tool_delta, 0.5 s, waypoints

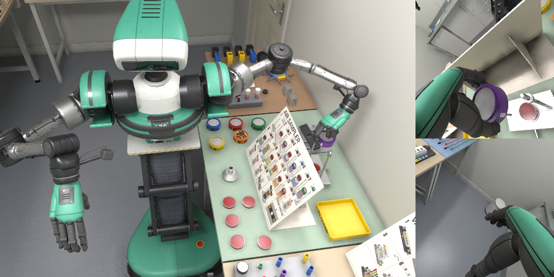R -305 780 432, 0 100 0, 15 0 -99, 96, tips 15 -12 123, 21 106 124, 4 106 125, -13 107 122, -28 104 102. L 489 962 933, 5 99 -15, 93 1 38, 68, tips 15 -5 124, 24 -88 125, 6 -88 126, -10 -43 56, -22 -42 51. Base. Camera 1188, 1 72 69, 100 -2 0

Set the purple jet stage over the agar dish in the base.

R500500500 L522504631499499499485t501485500i499507500m500507499r500500500l501501501 B500500500
